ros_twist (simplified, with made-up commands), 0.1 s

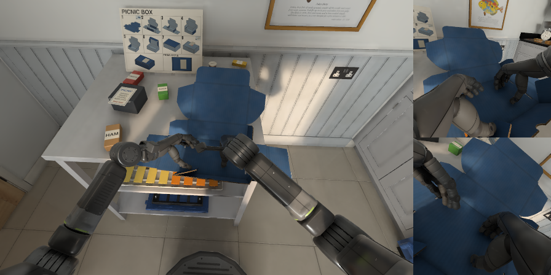R 460 -37 878, 1 8 -100, 100 0 1, 50, tips 15 15 125, 21 79 125, 4 80 125, -12 80 122, -28 82 109. L 439 70 911, -9 -70 -70, -96 26 -14, 70, tips 15 -4 124, 21 -90 126, 4 -90 125, -13 -90 122, -28 -91 108. Base. Head 3 51. Camera 64 4 1475, 63 3 -78, 5 -100 0

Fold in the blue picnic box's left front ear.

right_twist: {linear: {x: -0.003, y: -0.002, z: -0.002}, angular: {x: 0.00, y: 0.00, z: 0.00}}
right_gripper: {position: 0.055}
right_thumb: {thumb_x: 0.000, thumb_y: 0.000, thumb_z: 0.000}
right_index: {index_x: 0.000, index_y: 0.000, index_z: 0.000}
right_middle: {middle_x: 0.000, middle_y: 0.000, middle_z: 0.000}
right_ring: {ring_x: 0.000, ring_y: 0.000, ring_z: 0.000}
right_little: {little_x: 0.000, little_y: 0.000, little_z: 0.000}
left_twist: {linear: {x: 0.048, y: 0.064, z: 0.038}, angular: {x: 0.17, y: -0.01, z: 0.09}}
left_gripper: {position: 0.071}
left_thumb: {thumb_x: 0.000, thumb_y: 0.000, thumb_z: 0.000}
left_index: {index_x: 0.000, index_y: 0.000, index_z: 0.000}
left_middle: {middle_x: 0.000, middle_y: 0.000, middle_z: 0.000}
left_ring: {ring_x: 0.000, ring_y: 0.000, ring_z: 0.000}
left_little: {little_x: 0.000, little_y: 0.000, little_z: 0.000}
cmd_vel: {linear: {x: 0.000, y: 0.000}, angular: {z: 0.00}}
head: {pan: 0.00, tilt: 0.00}
